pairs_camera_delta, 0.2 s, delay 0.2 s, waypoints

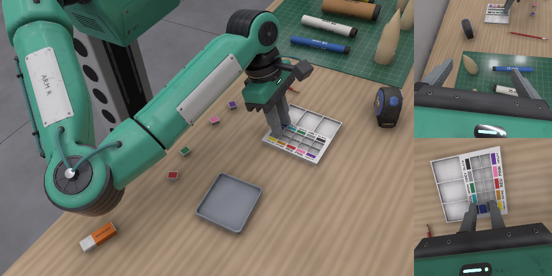R 152 -28 731, 35 75 56, -58 65 -50, 24. L 382 -384 781, -19 98 4, -79 -18 58, 110. Camera 561, -10 -66 -74

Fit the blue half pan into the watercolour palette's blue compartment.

R: position x=-6 y=-24 z=-25 rotation rx=-0.5 ry=+0.1 rz=+0.0 grip=+52 | L: position x=-1 y=+0 z=-1 rotation rx=+0.0 ry=+0.1 rz=-0.1
